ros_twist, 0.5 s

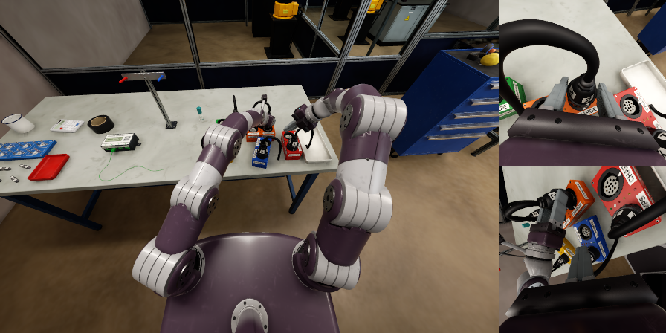R 576 -183 189, 29 54 -79, -39 -68 -61, 0. L 726 -118 115, 68 -35 -64, -46 -89 -1, 54. Camera 17 -4 694, 58 -1 -82, -2 -100 0

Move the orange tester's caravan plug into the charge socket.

right_twist: {linear: {x: 0.000, y: 0.000, z: 0.000}, angular: {x: 0.00, y: 0.00, z: 0.00}}
right_gripper: {position: 0.000}
left_twist: {linear: {x: -0.004, y: -0.003, z: -0.013}, angular: {x: 0.00, y: 0.00, z: 0.00}}
left_gripper: {position: 0.044}
